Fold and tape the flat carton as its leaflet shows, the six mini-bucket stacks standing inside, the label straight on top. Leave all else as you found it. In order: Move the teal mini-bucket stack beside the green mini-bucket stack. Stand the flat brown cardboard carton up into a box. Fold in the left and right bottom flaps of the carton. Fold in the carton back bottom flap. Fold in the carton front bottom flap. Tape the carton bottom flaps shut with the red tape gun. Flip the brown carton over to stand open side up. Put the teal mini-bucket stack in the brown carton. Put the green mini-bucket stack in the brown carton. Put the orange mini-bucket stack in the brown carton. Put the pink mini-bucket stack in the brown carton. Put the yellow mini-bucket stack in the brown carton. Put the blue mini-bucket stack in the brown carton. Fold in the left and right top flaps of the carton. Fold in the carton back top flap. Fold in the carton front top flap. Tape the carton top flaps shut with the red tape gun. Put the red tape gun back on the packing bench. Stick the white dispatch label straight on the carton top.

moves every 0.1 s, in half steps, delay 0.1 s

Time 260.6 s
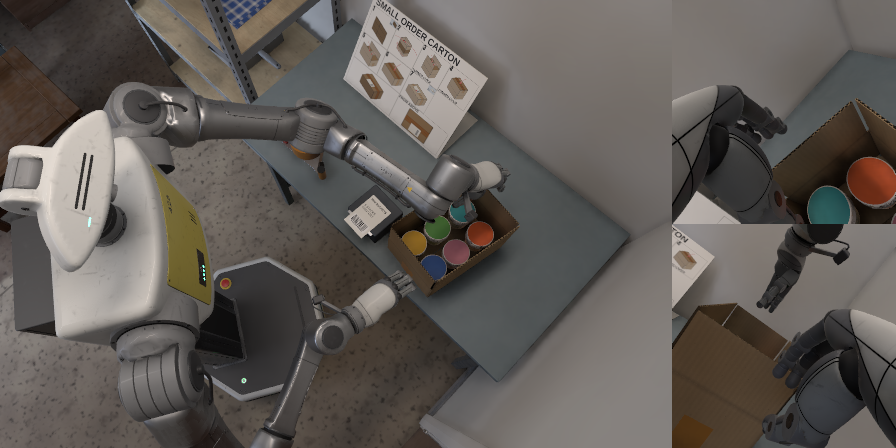C571 R516794305548582532568443545036t514523634i525575636m506574635r489574631e435771199 L570782358501600501411501455104t509511633i525392636m506387635r489386631e468742389

R493508522t501504500i500494500m500495500r500495500 L508516514
R503506520500502500500i500494500m500495500r500495500 L502522510
R510504520500502500500t501504501i500494500m500495500r500495500 L500526506500498500500
R512504521500502500500i500494500m500495500r500495500 L500524506
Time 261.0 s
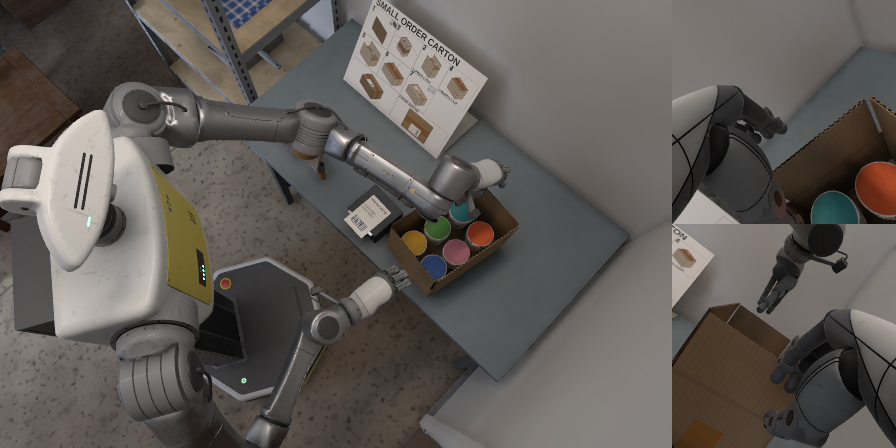C571 R515796309549581531569442543025t515527634i525568636m506567635r489568631e432775205 L572786361502600502413503451104t509511633i525392636m506387635r489386631e468743388

R512504521500502500500t501504500i500494500m500495500r500495500 L500524506501498497500
R510504520500502500500t501506500i500494500m500495500r500495500 L498522507501498497500e499500498
R509502513t501506500i500494500m500495500r500495500e517504515 L497518503
R511498511t501505500i500494500m500495500r500495500e521500509 L497514503
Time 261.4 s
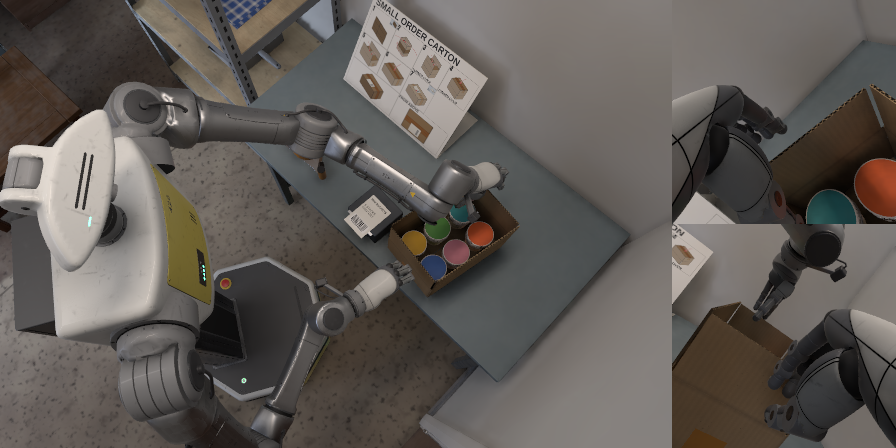C571 R518797313550581530570442542013t516532634i525561636m506561636r489562631e434777210 L572791362503600502413504450104t509511633i525392636m506387635r489386631e468744387

R512498508t501506500i500495500m500495500r500495500e521500509 L496516501
R512498508t501506500m500496500r500496500e517500511 L496514500
R512498508t501505500r500497500e517500511 L496514500
R513496510t501505500e517500511 L493512498
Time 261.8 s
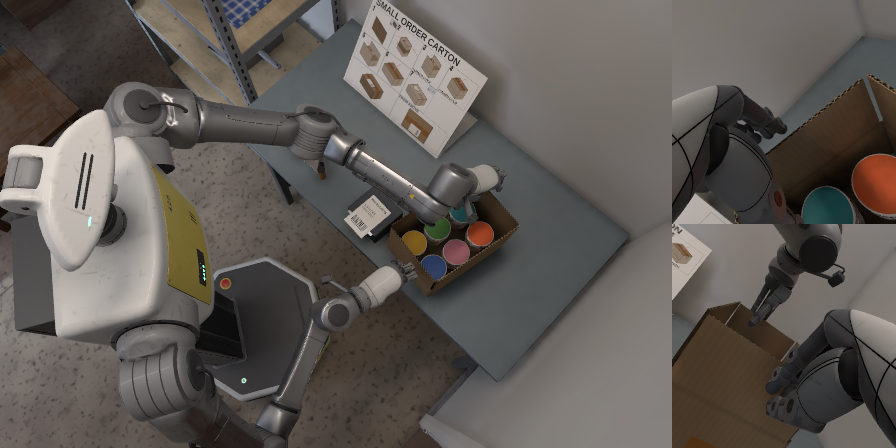C571 R521797315550581530570442542000t517539635i525555636m506556636r489556631e437777212 L572795362503600502413504450104t509511633i525392636m506387635r489386631e467745386

R516496513t501505500e523502515 L484504493
R522494517t501505500e529502519 L475494486
R532498526t501509497i499495498m500497499e537502529 L464492478
R543502533t501515494i498491496m500495498e542500537 L455496472
